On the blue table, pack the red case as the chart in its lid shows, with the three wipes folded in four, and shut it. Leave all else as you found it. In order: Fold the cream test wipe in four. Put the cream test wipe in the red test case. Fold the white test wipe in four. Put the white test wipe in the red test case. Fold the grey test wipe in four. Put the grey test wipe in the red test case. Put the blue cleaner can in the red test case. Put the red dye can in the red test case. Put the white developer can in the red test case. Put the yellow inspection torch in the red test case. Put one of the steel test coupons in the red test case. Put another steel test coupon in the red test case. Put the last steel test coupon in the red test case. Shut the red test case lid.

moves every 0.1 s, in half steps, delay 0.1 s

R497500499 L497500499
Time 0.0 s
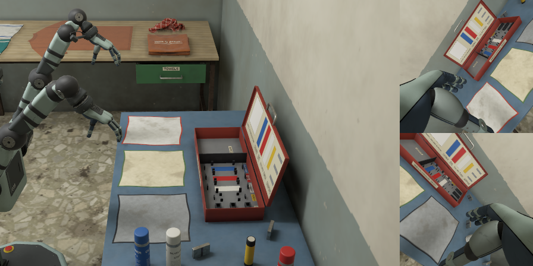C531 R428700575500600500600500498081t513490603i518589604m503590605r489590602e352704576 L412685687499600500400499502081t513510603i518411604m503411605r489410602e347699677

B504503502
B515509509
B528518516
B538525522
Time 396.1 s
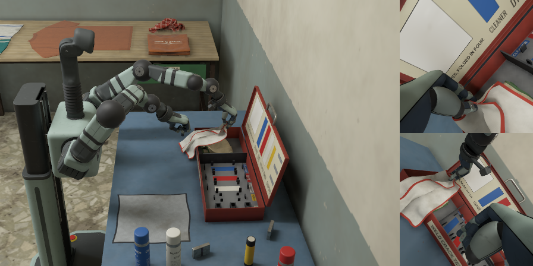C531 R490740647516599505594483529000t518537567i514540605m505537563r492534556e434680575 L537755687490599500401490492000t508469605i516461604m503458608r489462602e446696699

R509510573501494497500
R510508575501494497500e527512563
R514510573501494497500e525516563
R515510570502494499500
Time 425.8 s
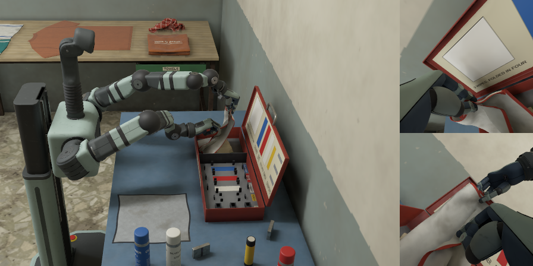C531 R527757682576561520559421516000t518537567i515538604m505537563r492534556e459709613 L541736686505600502413505451000t509469605i516461604m503458608r489462602e447700682

R500500480498500505500
R499502483498500505500
R500502485498500505500e496490495
R500502485498500505500e496490495
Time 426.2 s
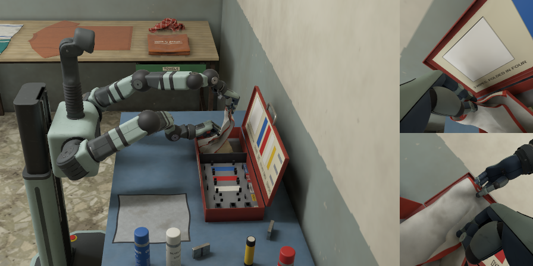C531 R527758678574564520562423517000t518537567i515538604m505537563r492534556e459707610 L541736686505600502413505451000t509469605i516461604m503458608r489462602e447700682

R498502486498500505500e498494492
hold
hold
hold
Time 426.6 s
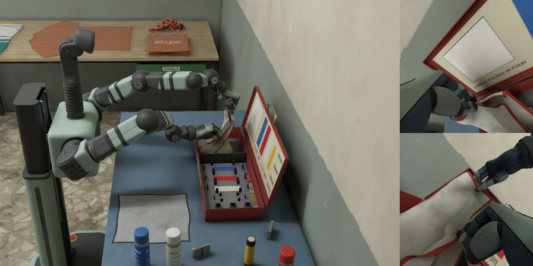C531 R527759675572567519565426517000t518537567i515538604m505537563r492534556e459705608 L540736686505600502413505451000t509469605i516461604m503458608r489462602e447701682

hold
R497502499500500504500
R496504502498500510500
R495504503497500512500
R493504503496500515500
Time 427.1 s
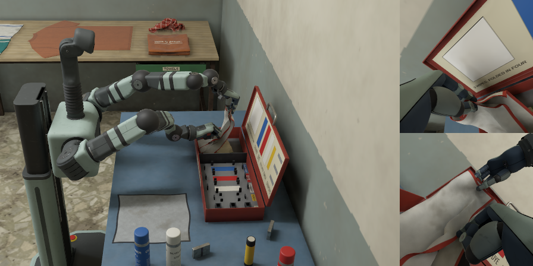C531 R527760675569570518568428518000t518537567i515538604m505537563r492534556e458705608 L541736686505600502413505451000t509469605i516461604m503458608r489462602e447701682

R494506501496502515500
R494506501496502515500
R493506503496500515500
R492506502496500515500
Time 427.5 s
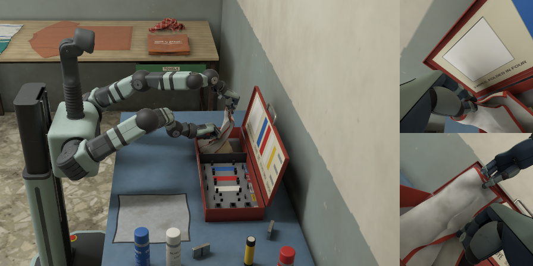C531 R526761675561578516575437519000t518537567i515538604m505537563r492534556e458704608 L541736686505600502413505451000t509469605i516461604m503458608r489462602e447701682

R492506502496500515500
R492504502497500512500
R492506502497500512500
R491506500498500514500
